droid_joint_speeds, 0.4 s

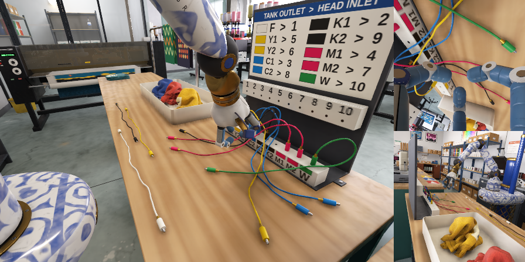R joints 33 32 36 110 -3 19 -141, 598 32 942, 42 26 -87, -72 68 -15, 24, tips 0 -20 133, 17 10 132, -17 10 133. Torso joints 528. Base. Camera 289 -339 1190, 41 80 -44, 88 -47 -3

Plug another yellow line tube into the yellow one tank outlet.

[-0.77, -0.24, -0.26, 0.24, -0.22, 0.22, 0.22, 0.83, 0.000, 0.000, 0.000, 0.000, 0.000, 0.000, 0.000, 0.000, 0.000, -0.002, 0.000, 0.000, 0.000]
